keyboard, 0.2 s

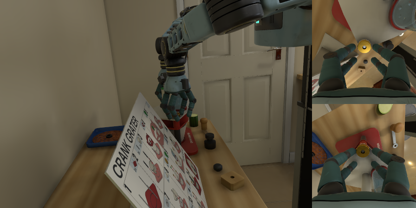R 35 260 950, 0 100 0, 94 0 -34, 35, tips 18 -26 131, 19 26 131, -19 26 131, -19 -25 131. L 52 259 764, 0 100 0, 80 0 60, 36, tips 19 26 131, 19 -26 132, -19 -25 131, -19 26 131. Base. Camera 414, -3 27 96, 99 10 0

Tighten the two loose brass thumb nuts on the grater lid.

R> d7 f1 q22 L> d3 w7 q24 x1
